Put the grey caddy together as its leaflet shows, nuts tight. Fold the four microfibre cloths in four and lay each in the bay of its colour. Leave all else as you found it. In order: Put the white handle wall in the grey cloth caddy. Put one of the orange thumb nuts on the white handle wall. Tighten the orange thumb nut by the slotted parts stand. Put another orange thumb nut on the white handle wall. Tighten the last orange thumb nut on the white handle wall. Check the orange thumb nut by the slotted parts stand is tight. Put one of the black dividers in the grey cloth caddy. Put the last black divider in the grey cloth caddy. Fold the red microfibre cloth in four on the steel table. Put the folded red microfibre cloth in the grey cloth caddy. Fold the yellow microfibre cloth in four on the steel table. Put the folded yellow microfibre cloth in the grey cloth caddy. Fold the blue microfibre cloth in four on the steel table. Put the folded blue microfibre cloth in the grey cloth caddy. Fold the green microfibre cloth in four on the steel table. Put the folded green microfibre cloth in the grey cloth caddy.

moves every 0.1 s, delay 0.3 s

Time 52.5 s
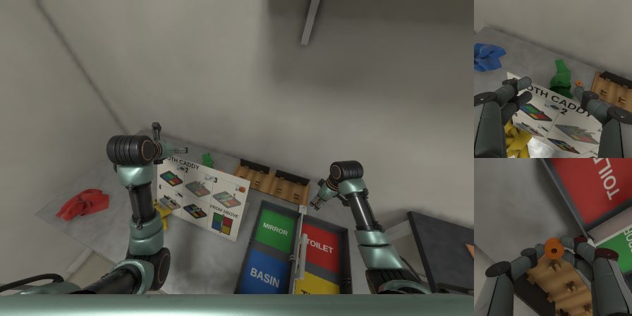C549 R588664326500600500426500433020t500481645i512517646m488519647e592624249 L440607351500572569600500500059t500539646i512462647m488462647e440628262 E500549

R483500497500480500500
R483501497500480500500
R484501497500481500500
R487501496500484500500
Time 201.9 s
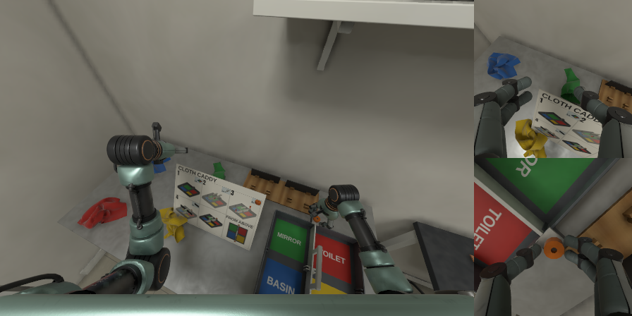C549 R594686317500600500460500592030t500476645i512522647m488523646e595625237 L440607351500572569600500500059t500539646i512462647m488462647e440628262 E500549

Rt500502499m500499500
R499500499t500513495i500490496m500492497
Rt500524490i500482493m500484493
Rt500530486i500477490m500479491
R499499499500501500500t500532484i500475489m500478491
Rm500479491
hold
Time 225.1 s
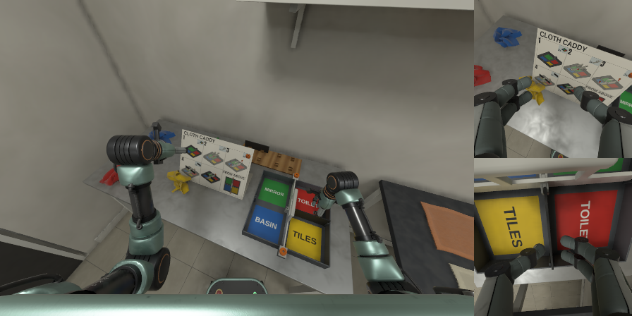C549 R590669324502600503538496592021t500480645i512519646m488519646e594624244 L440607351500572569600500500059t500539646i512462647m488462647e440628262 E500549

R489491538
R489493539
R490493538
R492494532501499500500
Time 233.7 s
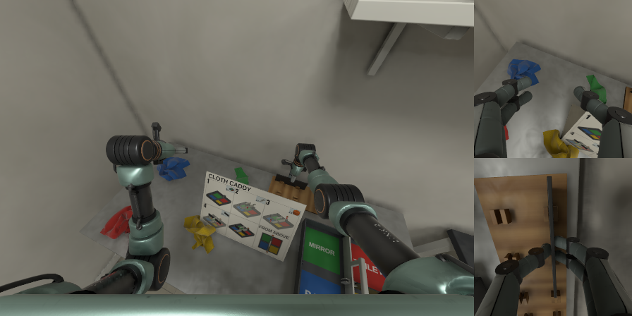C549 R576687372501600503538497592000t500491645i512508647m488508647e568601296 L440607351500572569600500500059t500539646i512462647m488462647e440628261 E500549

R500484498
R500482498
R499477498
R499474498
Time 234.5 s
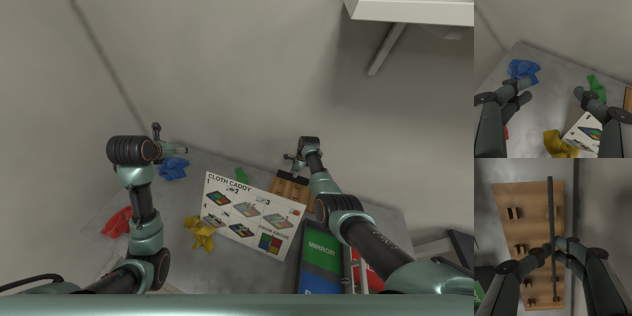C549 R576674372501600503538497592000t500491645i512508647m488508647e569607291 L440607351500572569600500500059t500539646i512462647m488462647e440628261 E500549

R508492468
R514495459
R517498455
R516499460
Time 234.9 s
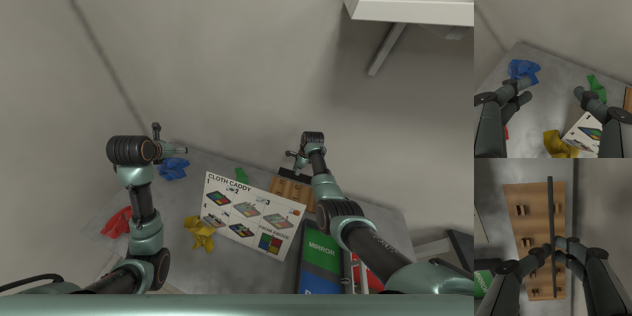C549 R577667367501600503538497592000t500491645i512508647m488508647e571613284 L440607351500572569600500500059t500539646i512462647m488462647e440628261 E500549

R510500474
hold
hold
hold
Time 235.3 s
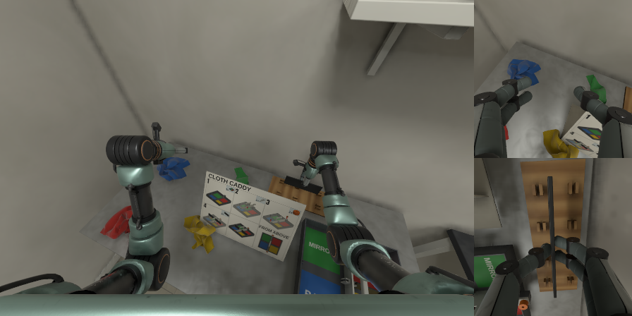C549 R583667351501600503538497592000t500491645i512508647m488508647e578621270 L440607351500572569600500500059t500539646i512462647m488462647e439628262 E500549

hold
R500498498
B497497500
B489488500
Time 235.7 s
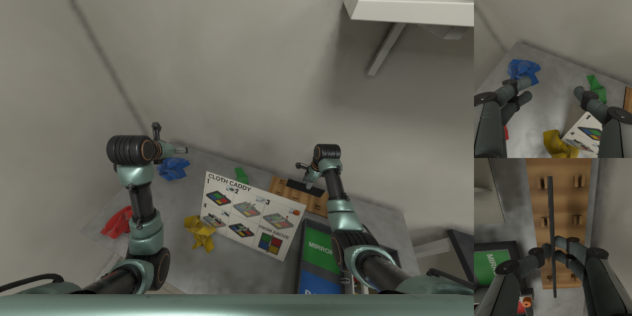C549 R584667350501600503538497592000t500491645i512508647m488508647e579621270 L440607351500572569600500500059t500539646i512462647m488462647e440628261 E500549

B478476500
B469465501
B465459501
B465459501
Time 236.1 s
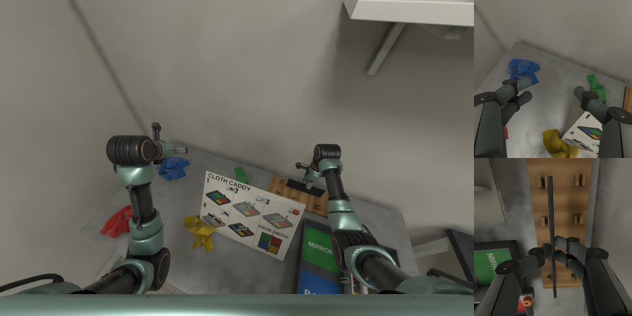C550 R585667349502600502538497592000t500491645i512508647m488508647e582621267 L441608350500572569600500500059t500539646i512462647m488462647e443627258 E500549

B469465500
B479477500
B490489500
B493501500
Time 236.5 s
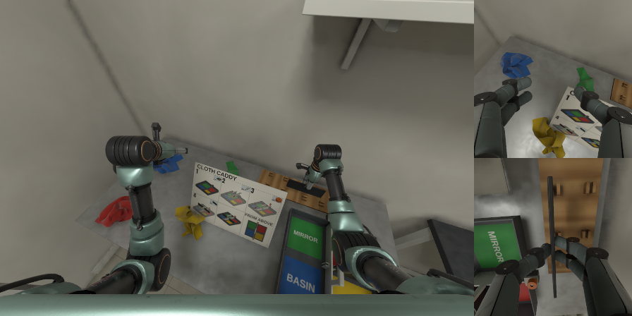C549 R583667351501600503538497592000t500491645i512508647m488508647e578621270 L440607351500572570600500500059t500539646i512462647m488462647e439628261 E500549

B485508500
R498498499500500499500 B471513500
R501495492 B459517501
B449520500
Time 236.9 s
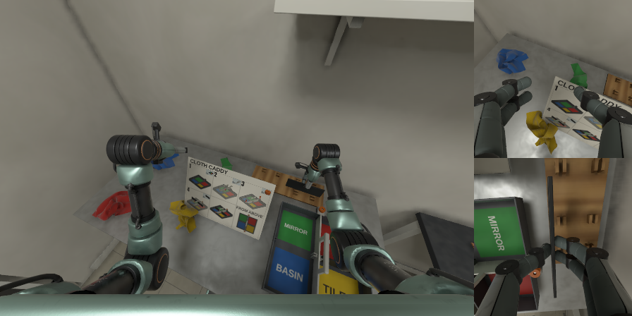C549 R583667350501600502538497592000t500491645i512508647m488508647e576621269 L439608351500572569600500500059t500539646i512462647m488462647e437627260 E500549

B442523500
B437525500
B439525501
B439525501
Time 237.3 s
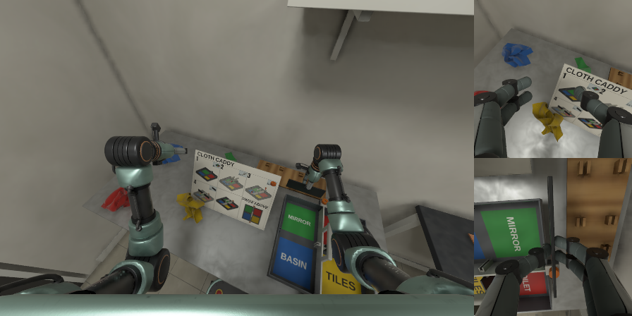C549 R584666349501600503538497592000t500491645i512508647m488508647e577621266 L440607350500572569600500500059t500539646i512462647m488462647e438628257 E500549

B443524500
B450521500
B461516500
B471512501
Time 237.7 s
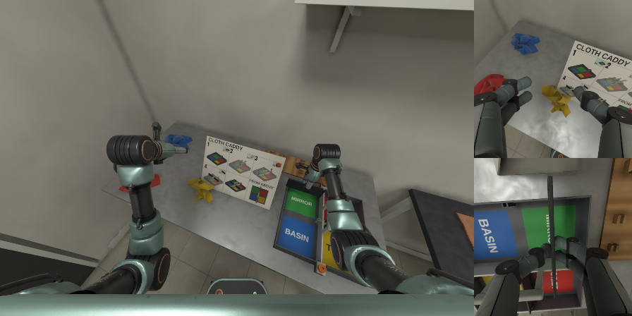C549 R584667350501600503538497592000t500491645i512508647m488508647e577621267 L440608351500572569600500500059t500539646i512462647m488462647e439628258 E500549

B483507500
hold
hold
hold
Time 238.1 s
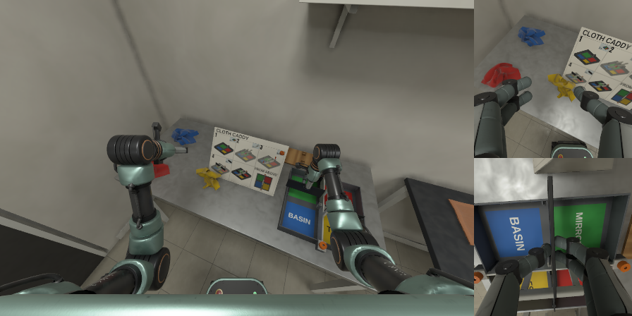C549 R584666352502600503538496592000t500491645i512508647m488508647e578621272 L440607352500572570600500500059t500539646i512462647m488462647e440628263 E500549

hold
hold
hold
hold
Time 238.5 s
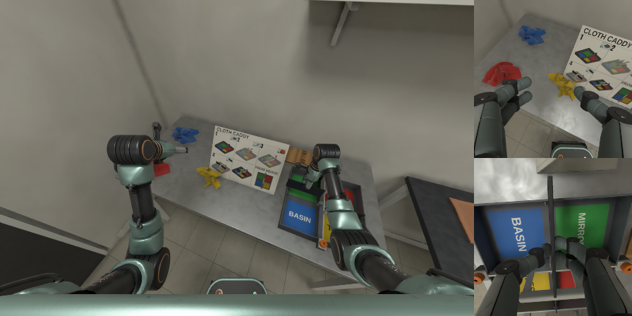C549 R583667350501600502538497592000t500491645i512508647m488508647e578621270 L440608351500572569600500500059t500539646i512462647m488462647e439627261 E500549

hold
hold
hold
R501500498
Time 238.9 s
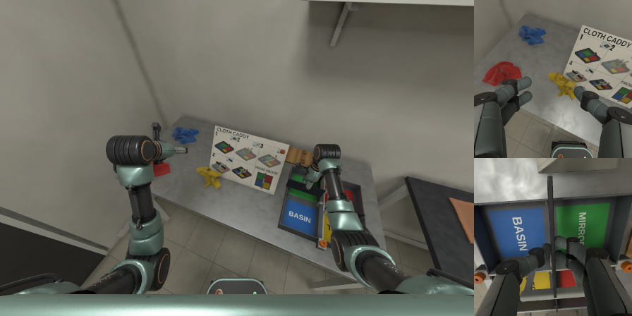C549 R584667351502600503538497592000t500491645i512508647m488508647e578621271 L440607351500572569600500500059t500539646i512462647m488462647e440628262 E500549

R503501496
R505503495500499500500
R506505495
R506506496500499500500
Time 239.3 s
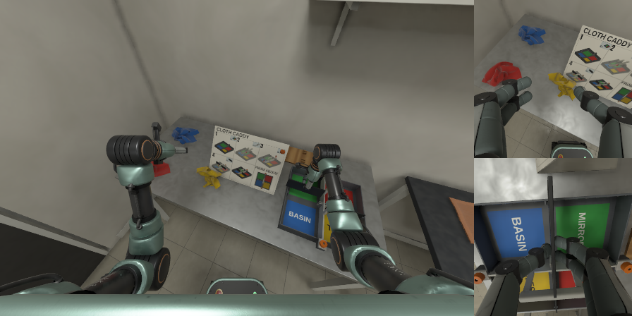C549 R584667350501600503538497592000t500491645i512508647m488508647e579621270 L440607351500572569600500500059t500539646i512462647m488462647e440628261 E500549

R505507496
R503507496
R502508497
R502509498
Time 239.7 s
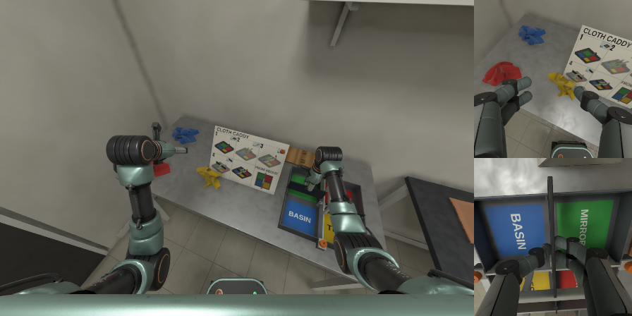C549 R586669349501600503537497593000t500491645i512508647m488508647e580621268 L440607351500572569600500500059t500539646i512462647m488462647e440628262 E500549

R501508498
R500507498
R500505498
R500502499
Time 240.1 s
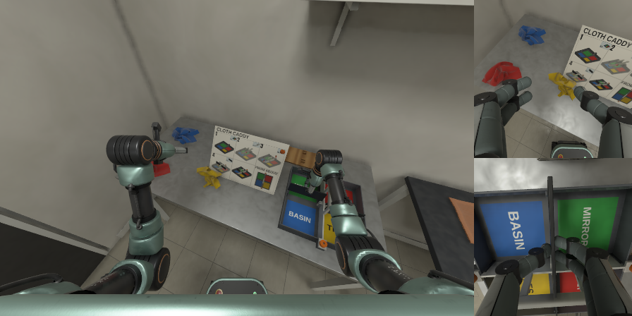C549 R588674348501600502537497593000t500491645i512508647m488508647e581622267 L440607351500572569600500500059t500539646i512462647m488462647e440628262 E500549

hold
hold
hold
hold
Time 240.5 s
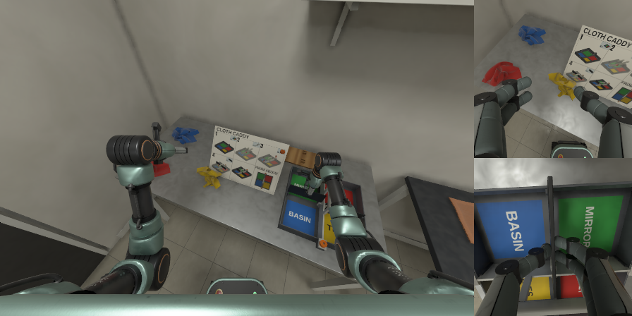C549 R588676348501600502537497593000t500491645i512508647m488508647e580622267 L440607351500572569600500500059t500539646i512462647m488462647e440628262 E500549

hold
R500499500
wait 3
R500500499
R500502498
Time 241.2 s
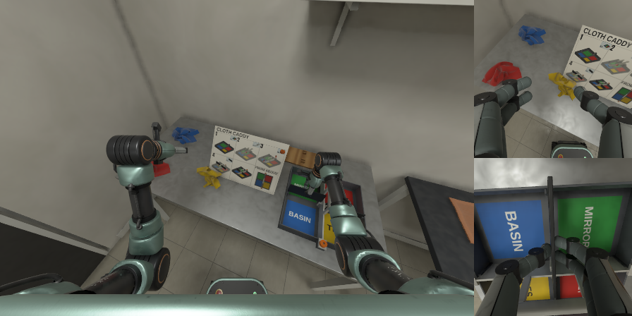C549 R588676348501600503537497593000t500491645i512508647m488508647e580622267 L440607351500572569600500500059t500539646i512462647m488462647e440628261 E500549

R500503498
R500503498
R500503499
R500503499
R499504499
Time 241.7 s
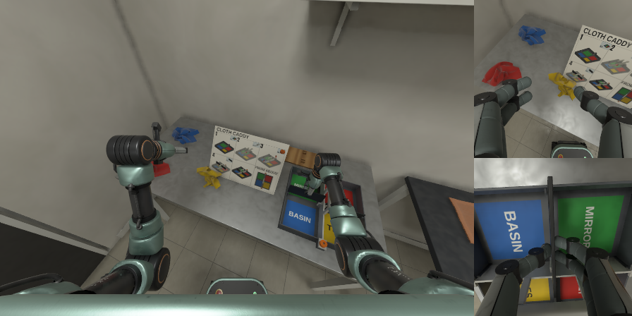C549 R588677348501600503537497593000t500491645i512508647m488508647e580622267 L440607351500572569600500500059t500539646i512462647m488462647e440628262 E500549

R499503499
hold
hold
hold
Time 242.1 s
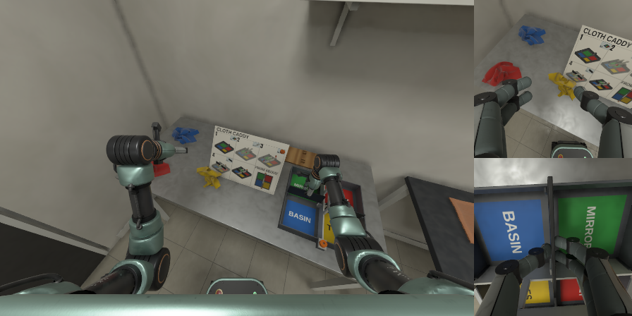C549 R588679348501600503537497593000t500491645i512508647m488508647e580622267 L440607351500572569600500500059t500539646i512462647m488462647e440628261 E500549

R500501499t500518491i500485493m500486494
R500503499t500520489i500483492m500484493
R499506499
R499507499501500500500t500520489
R499507499m500484492
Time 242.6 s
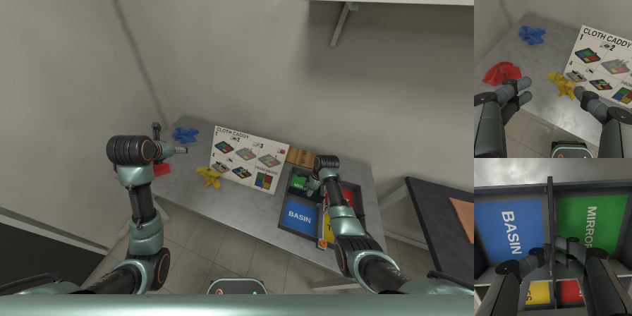C549 R588680348501600503537497593000t500491645i512508647m488508647e580622267 L440607351500572569600500500059t500539646i512462647m488462647e440628262 E500549

R499507498
R499507499501500499500
R499508499
R499508499
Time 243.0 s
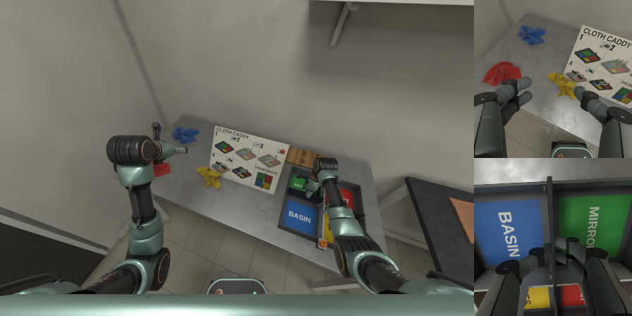C549 R588683348501600503537496593000t500491645i512508646m488507647e579623267 L440607351500572569600500500059t500539646i512462647m488462647e439628262 E500549

R499507499
R499507499
R499507499
R499505499
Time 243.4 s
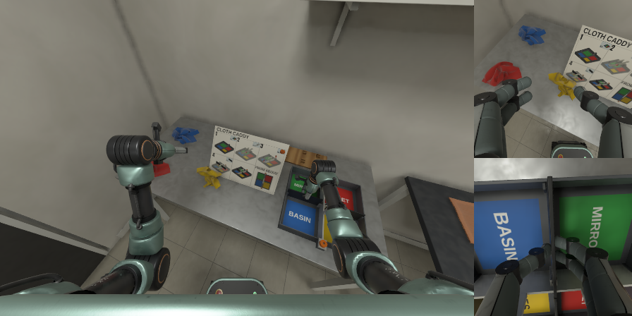C549 R588687348502600504537496593000t500491645i512508646m488507647e579623267 L440607351500572569600500500059t500539646i512462647m488462647e440628262 E500549

R499504499
hold
hold
hold
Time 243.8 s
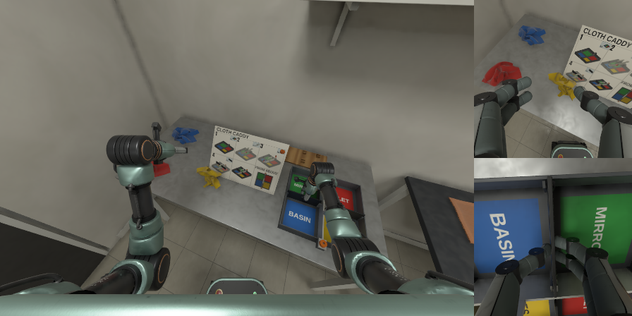C549 R588689348502600504537495593000t500491645i512508646m488507647e578623267 L440607351500572569600500500059t500539646i512462647m488462647e439628262 E500549

Rt500515492i500487494m500488495
Rt500505498i500496499m500496499
Rt500499500i500501500m500501500
Rt500498500i500502500m500502500
Rt500497500i500503500m500503500
Rt500496500i500504500m500504500
Rt500489500i500510500m500511500
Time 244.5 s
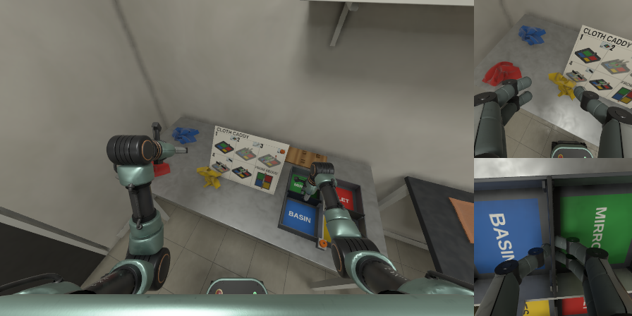C549 R588689348502600504537495593002t500490645i512509647m488509647e578623267 L440607351500572569600500500059t500539646i512462647m488462647e440628262 E500549

Rt500491500
Rt500494500m500507500
hold
hold
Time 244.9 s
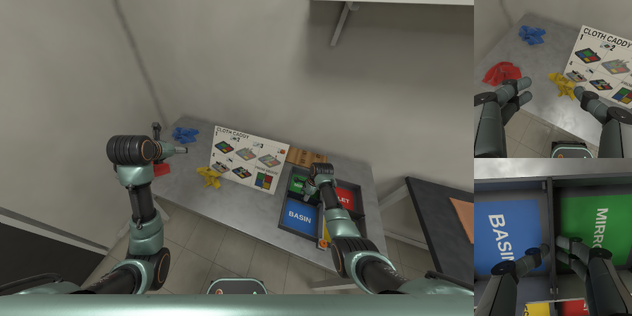C549 R588690348502600504537496593016t500482645i512515647m488515647e578623266 L440607351500572569600500500059t500539646i512462647m488462647e440628261 E500549

hold
R500486499t500492500i500508500m500508500 L497505496498503502500t500499500i500501500m500501500
R500472498t500487500i500513500m500513500 L495511492496507503500t500491498i500507499m500507499
R498460495 L492516488494510505500t500496500i500503500m500503500
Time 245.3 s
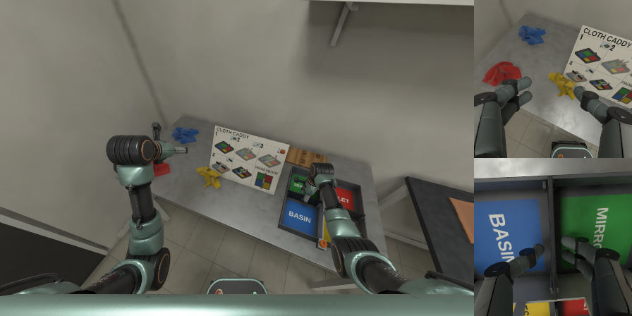C549 R588690348502600504537496593024t500479645i512520647m488520647e578623267 L440607351500572569600500500059t500539646i512462647m488462647e440628262 E500549

R496454491 L490518487494512506500t500492498i500507499m500507499
R495451488 L490519487493513506500t500482496i500515498m500515498
R494453485500499500500 L491520487493513506500t500501500i500501500m500501500
R493466484500495500500 L492520487493513506500
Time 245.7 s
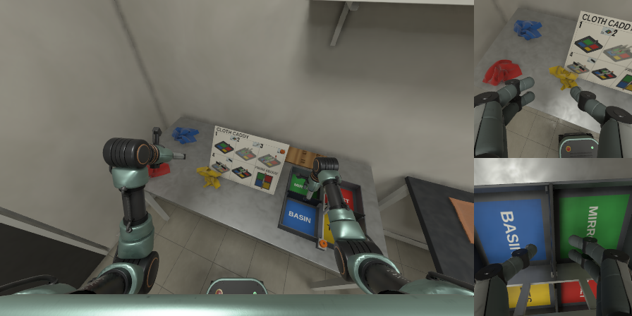C549 R587676346502600504537495593048t500467645i512532647m488532647e581623264 L437613347503577564599506487049t500533645i512466646m488466646e429628258 E500549

R494478484501490499500 L492521487492513507500
R494489485501486499500 L492520487492513507500t500505501i500496501m500496501
R493493485501483499500 L492520487493514507500
R493495486502483499500 L491521487493513506500
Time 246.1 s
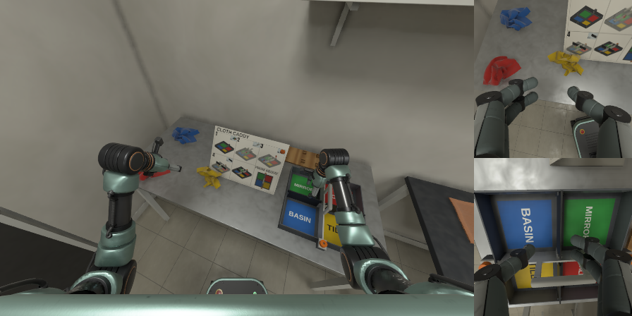C549 R585662342503600505533494594050t500466645i512533647m488533647e583624262 L435621343507583556595512471044t500531645i512470646m488470646e419627254 E500549

R493495486502483499500 L491521487492513506500
R493495485502483499500 L491520487492513506500
R493495485502482498500 L492520487493513507500
R493495485502482498500 L492520487493513507500
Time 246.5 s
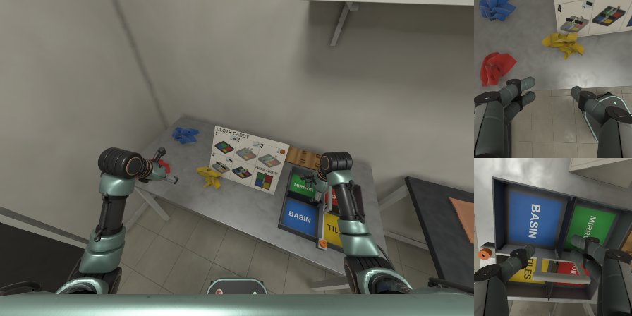C549 R582659335503600509507491599050t500466645i512533647m488533647e584626255 L431631337508590544585517450050t500534645i512467647m488467647e411626249 E500549

R493495485502483499500 L492520487493513507500
R494495485502483499500 L492521487492513507500
R494495486502483499500 L492521487493513507500
R494496486502483499500 L492520487493513506500
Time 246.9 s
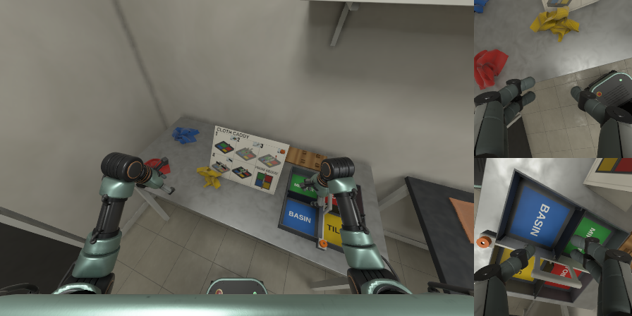C549 R579657330502599513482488598050t500466645i512533647m488533647e585627248 L427640332506594533572518433050t500534645i512467647m488467647e409625246 E500549

R494496486502484499500 L492519487493513506500
R494496488502486499500 L493516489494511505500
R496496491502490499500 L496512492495508504500
R498498494501494499500 L498507495497504503500
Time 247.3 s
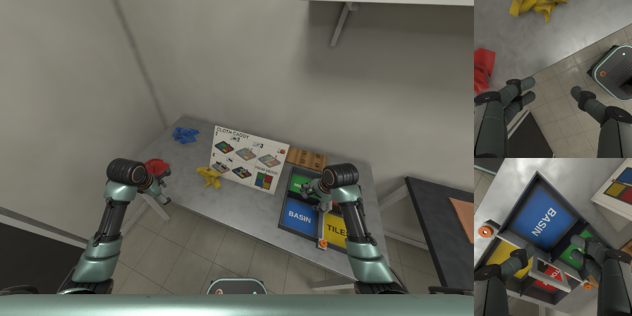C549 R577656324500599516459485590050t500466645i512533647m488533647e587628242 L424649327503598522556517419050t500534645i512467647m488467647e409626244 E500549

hold
L500499499
hold
hold
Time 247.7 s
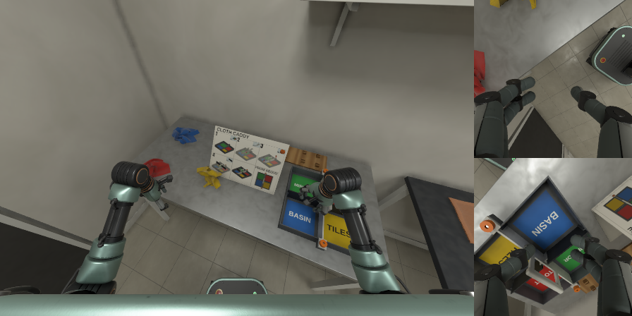C549 R575655322500598518450484585050t500466645i512533647m488533647e588628239 L423652325500599517549515414050t500534645i512467647m488467647e411627243 E500549

hold
B500501500
B501506498
B503513496
B505520493
B507527491
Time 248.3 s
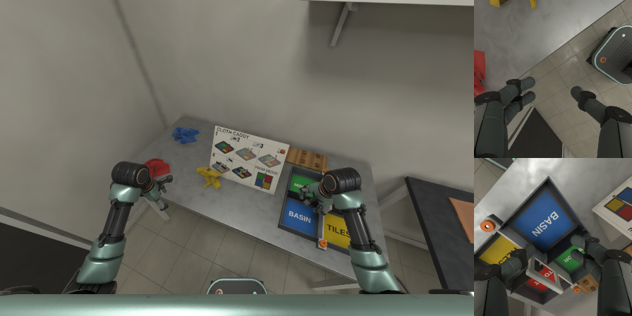C549 R575655322500598518450485585050t500466645i512533647m488533647e588628239 L423652325500599517550515414050t500534645i512467647m488467647e411627243 E500549

R496498500 B508534489
B509540488
B511546486
B512550484
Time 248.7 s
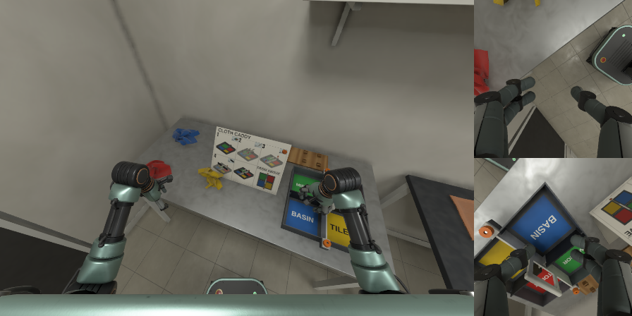C549 R575655322500598518450484585050t500466645i512533647m488533647e585628240 L422652325500599517550515414050t500534645i512467647m488467647e409627244 E500549

B514556481
B515561480
B516565479
B517568478
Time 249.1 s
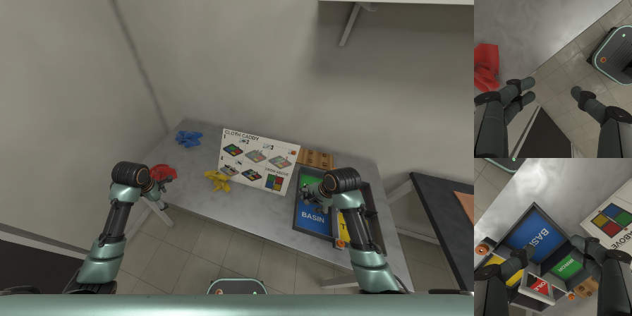C549 R575655322500598518450484585050t500466645i512533647m488533647e584628240 L423652325500599517550515414050t500534645i512467647m488467647e408627245 E500549

B517570478
B518572477
B519574476
B519575475
